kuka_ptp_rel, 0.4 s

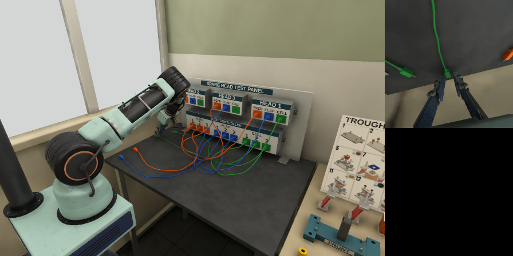R joints 8 68 49 72 -15 42 -69, 613 351 39, -1 58 -82, -100 -1 0, 25. Torso joints 374. Base. Camera -134 -508 570, 71 57 -41, 62 -79 -3

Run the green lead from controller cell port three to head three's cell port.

PTP_REL {A1 -0.53, A2 1.65, A3 -0.49, A4 -1.02, A5 -0.28, A6 -0.56, A7 -0.65}
